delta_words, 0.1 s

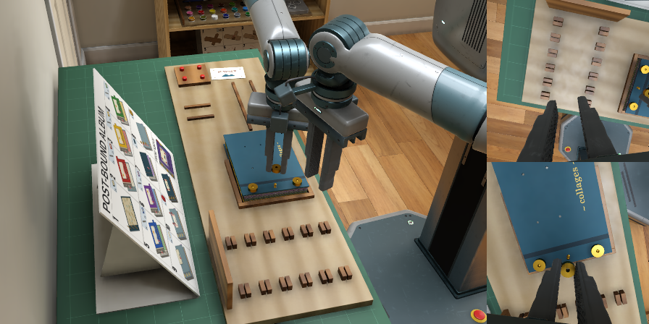R 93 812 911, 0 100 0, 98 0 -18, 19. L 151 679 737, 0 100 0, -54 0 84, 29. Base. Camera 924, 2 66 75, 100 -3 0

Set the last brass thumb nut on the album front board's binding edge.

R right 1 down 19 away 1 ccw 4 close 19 L right 0 B500500500
